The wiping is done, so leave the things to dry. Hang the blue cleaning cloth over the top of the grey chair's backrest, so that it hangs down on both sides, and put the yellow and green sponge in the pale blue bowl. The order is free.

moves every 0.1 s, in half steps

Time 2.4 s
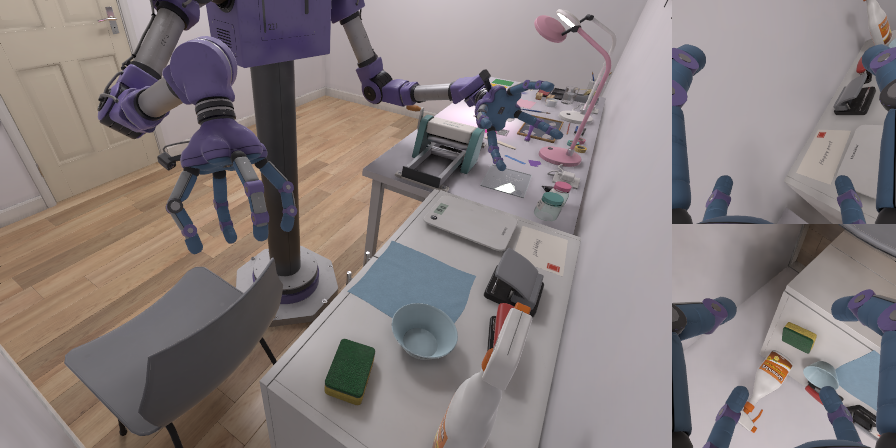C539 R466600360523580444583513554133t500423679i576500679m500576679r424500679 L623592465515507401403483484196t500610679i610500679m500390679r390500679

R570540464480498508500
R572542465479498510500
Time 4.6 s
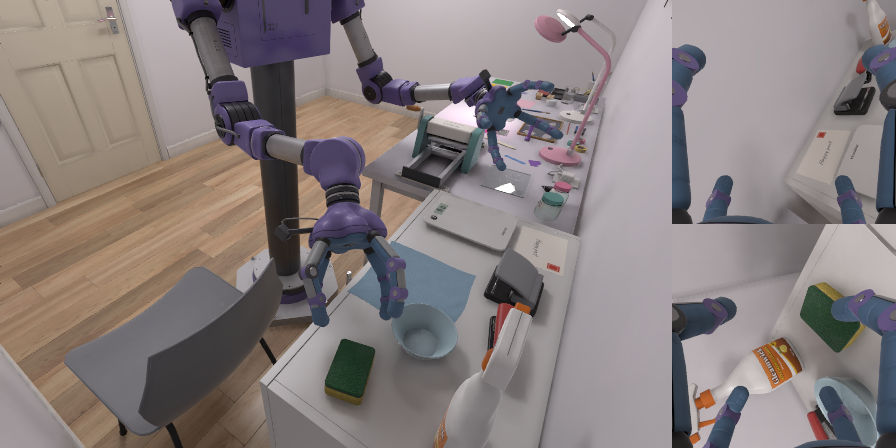C539 R511621340511559420573550547133t500424679i576500679m500576679r424500679 L623592465515507401403483484196t500610679i610500679m500390679r390500679

hold
R498516481499500497500t500502500i497500500m500497500r503500500
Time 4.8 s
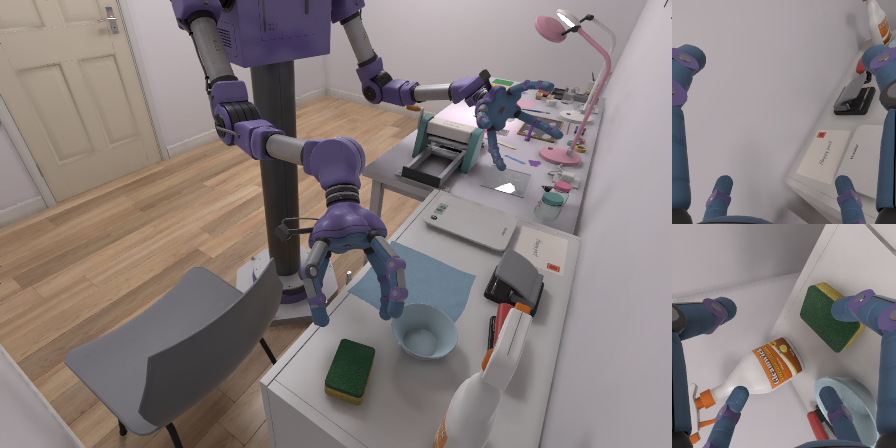C539 R511621339511559420573550547133t500424679i576500679m500576679r424500679 L623592465515507401403483484196t500610679i610500679m500390679r390500679

R497534462t500506500i491500500m500491500r509500500
R495550453t500503500i496500500m500496500r504500500
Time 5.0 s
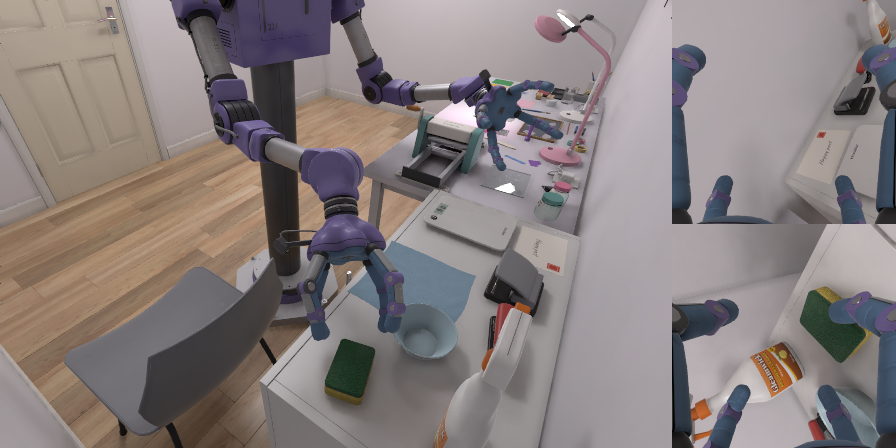C539 R510626334512558420574549546124t500427679i571500679m500571679r429500679 L623592465515507401403483484196t500610679i610500679m500390679r390500679

R497554453499498497500t500499500i502500500m500502500r498500500
R497556462m500504500
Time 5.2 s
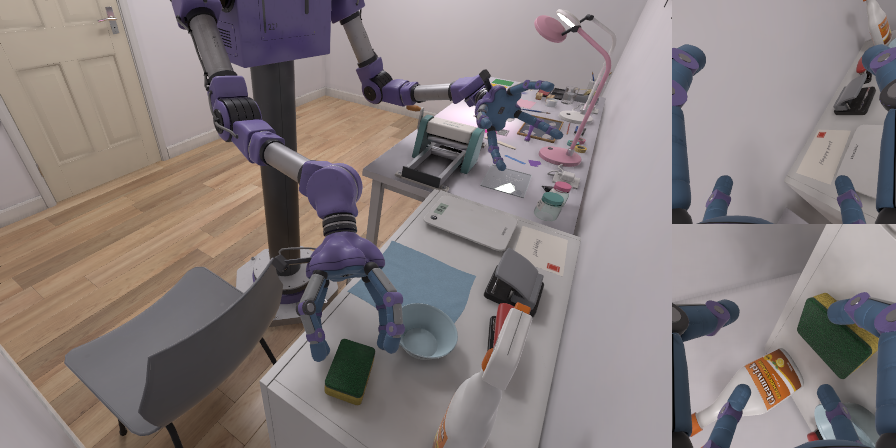C539 R510632330513558420574549547127t500426679i573500679m500573679r427500679 L624592465515507401403483484196t500610679i610500679m500390679r390500679

R499550475501500498500t500506500i493500500m500493500r507500500
R503532490t500512500i488500500m500488500r512500500
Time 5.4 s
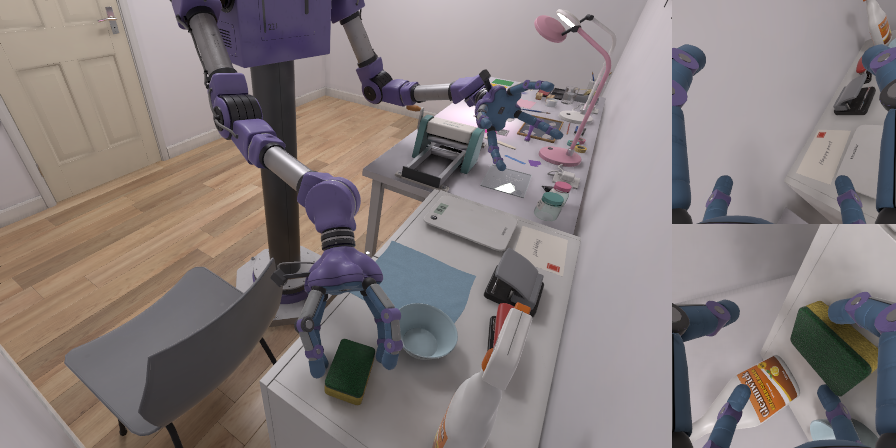C539 R510637328513558420574548547120t500430679i570500679m500570679r431500679 L623592465515507401403483484196t500610679i610500679m500390679r390500679

R504514497t500512500i488500500m500488500r512500500
R502504501t500512500i488500500m500488500r512500500
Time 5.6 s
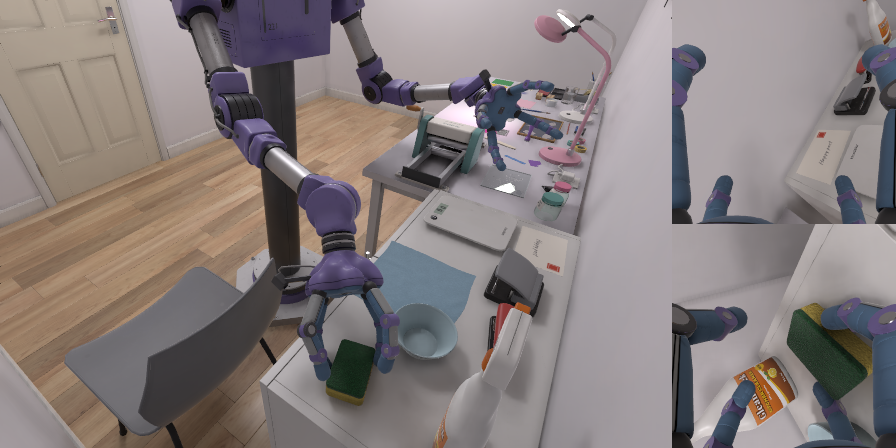C539 R510638328513558420574548547105t500438679i563500679m500563679r438500679 L623592465515507401403483484196t500610679i610500679m500390679r390500679

R502502501t500512500i488500500m500488500r512500500
R501504503t500503500i497500500m500497500r502500500
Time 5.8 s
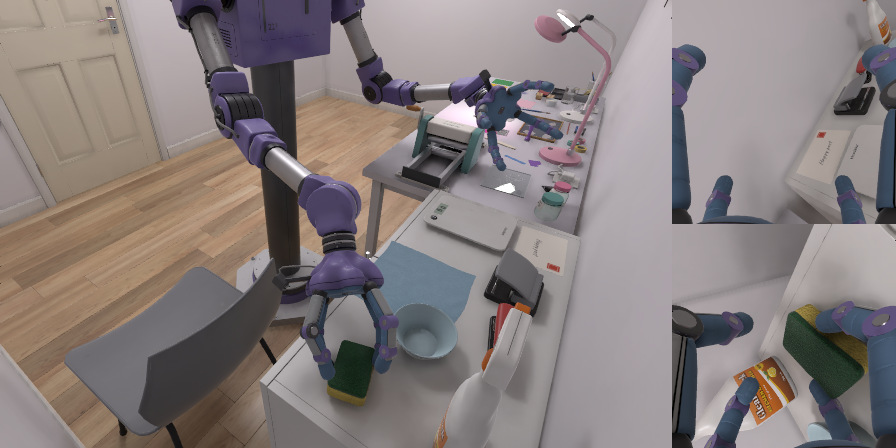C539 R510638328513558420574548547091t500446679i557499679m499557679r445500679 L623592465515507401403483484196t500610679i610500679m500390679r390500679

R501504503t500507499i488501498m501488498r511500498
R503504504t500504500i495501500m501495500r505500500
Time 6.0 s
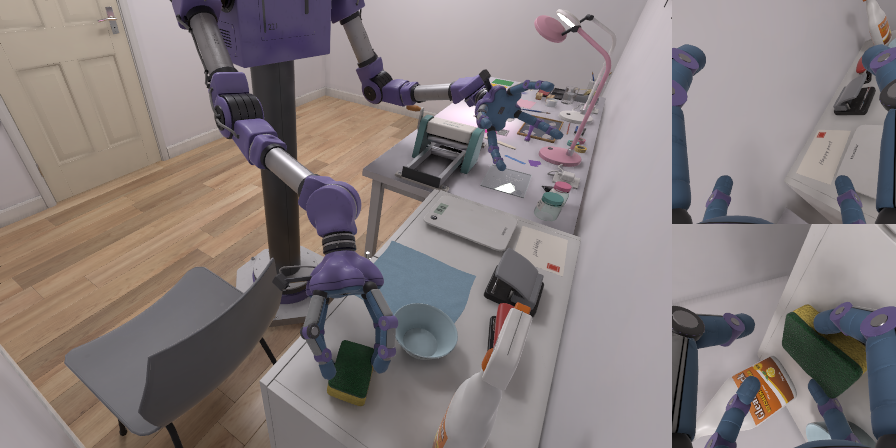C539 R510638328513558420574548547086t500448678i554498679m499554678r449500678 L623592465515507401403483484196t500610679i610500679m500390679r390500679

R501504503i495501500m501495500
Rt500505499i491502498m501492498r507500499
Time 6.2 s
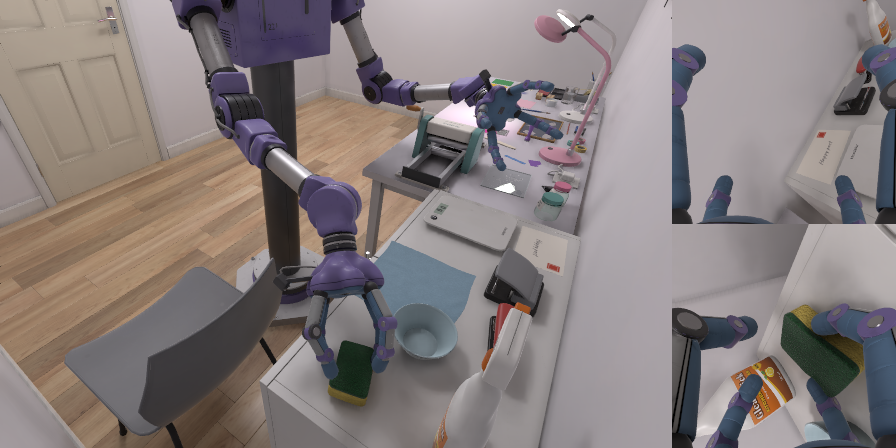C539 R511639328513558420574548547084t500450679i553498679m499553679r451500679 L623592465515507401403483484196t500610679i610500679m500390679r390500679

Rt500515495i476502493m501477493r521500493
Rt500499500i498502500m501498500r498500500
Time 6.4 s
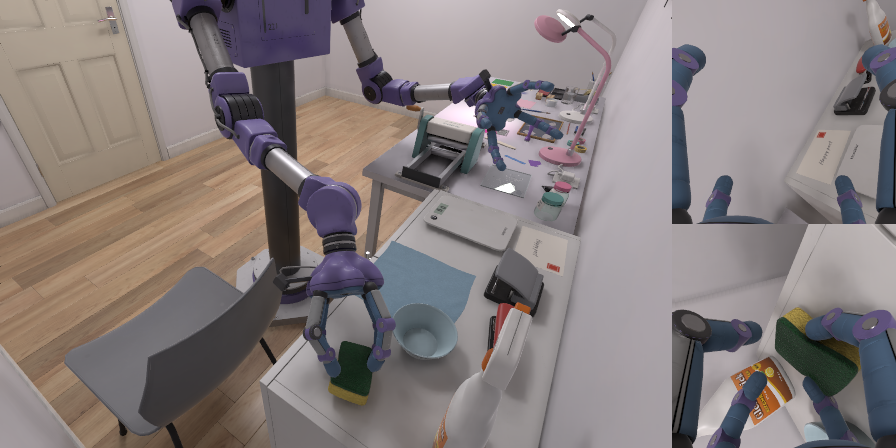C539 R510639328513558420574548547065t500459676i543497677m498544676r463500675 L623592465515507401403483484196t500610679i610500679m500390679r390500679

Rt500494502m502503502
Ri509505503m503507503
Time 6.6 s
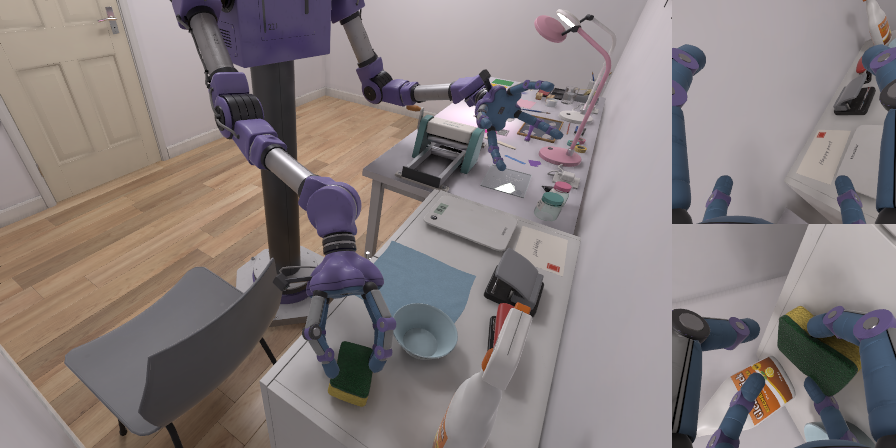C539 R510639328513558420574548547080t500451678i550498679m498551679r453500678 L623592465515507401403483484196t500610679i610500679m500390679r390500679

Rm503502501
R502500501i501504500m503500500
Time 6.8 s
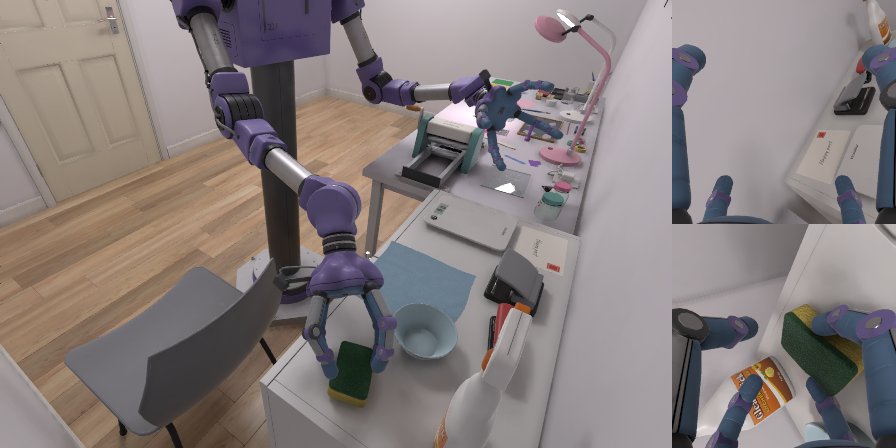C539 R510639328513558420574548547083t500450679i553499680m499553680r450500678 L623592465515507401403483484196t500610679i610500679m500390679r390500679

Ri499504499
R502500501i498503499m503497500
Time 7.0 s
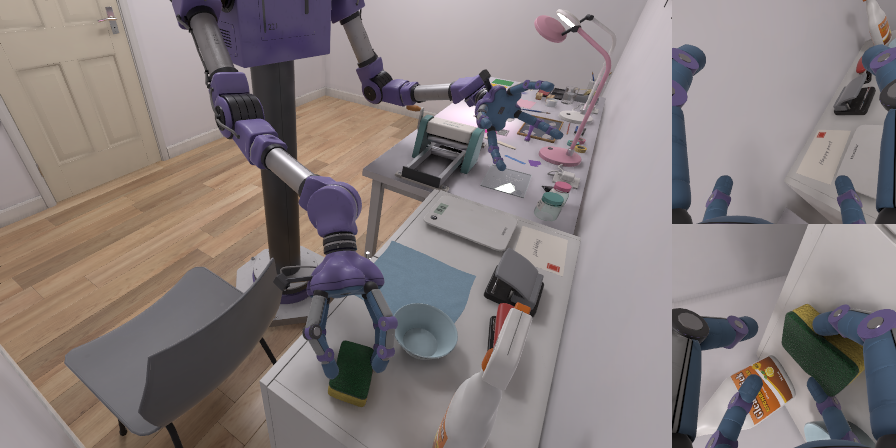C539 R511639328513558420574548547083t500450679i554500680m500553680r450500678 L623592465515507401403483484196t500610679i610500679m500390679r390500679

Ri496503499m503497499
Ri496503499m503496499
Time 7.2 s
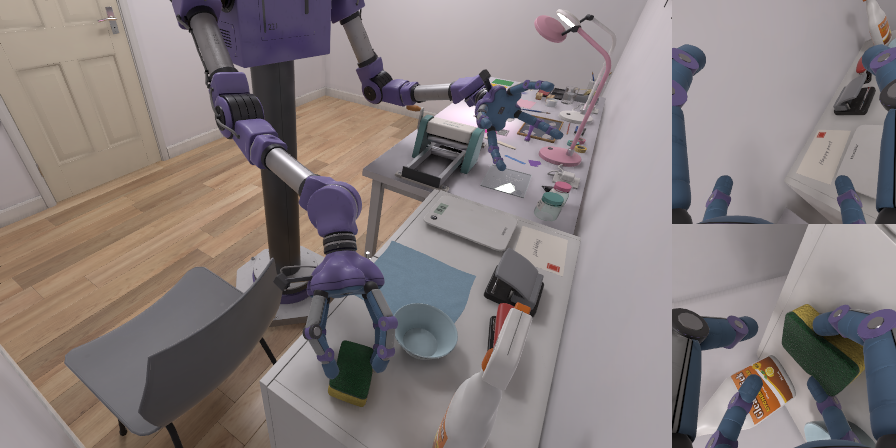C539 R511638328513558420574548547083t500450679i554500680m500553680r450500678 L623592465515507401403483484196t500610679i610500679m500390679r390500679

Ri495503499m502496499
Rm502496499
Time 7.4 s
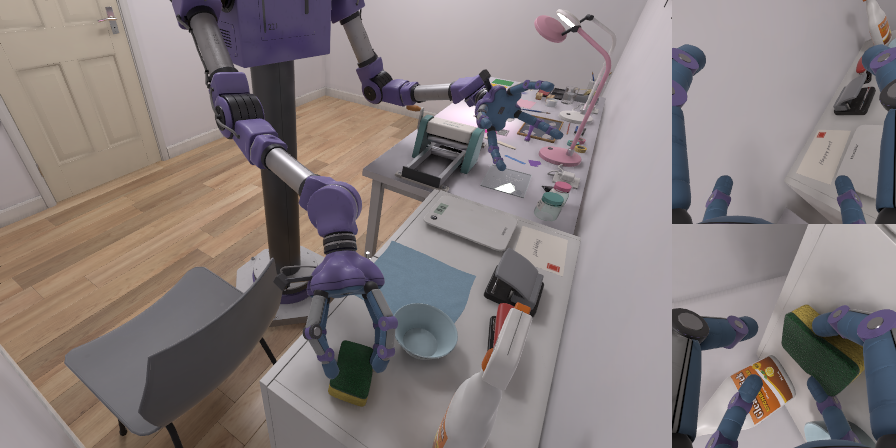C539 R511639328513558420574548547082t500450679i553500679m500552680r450500678 L623592465515507401403483484196t500610679i610500679m500390679r390500679

R500488500500498500500i495503499m502495499
R500464500500496500500i495503498
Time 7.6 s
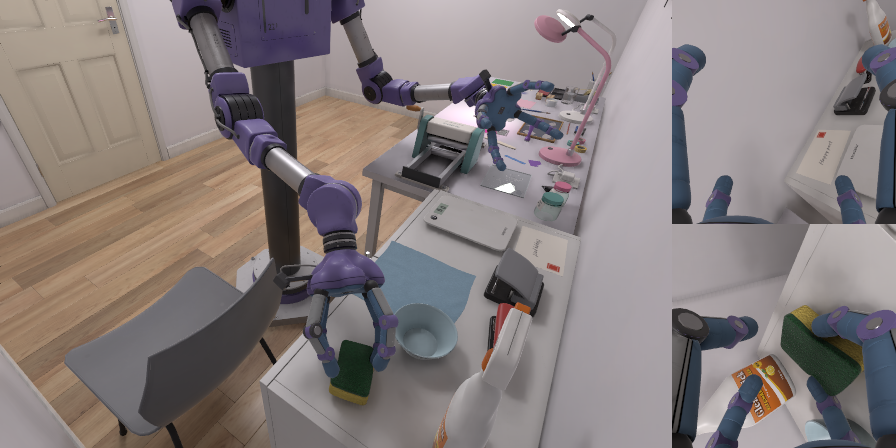C539 R511637329514558420574548547082t500450679i552500679m500552679r450500678 L624592465515507401403483484196t500610679i610500679m500390679r390500679

R502434501500492500500i495502498
R508412502503488499500i495502498m501495498
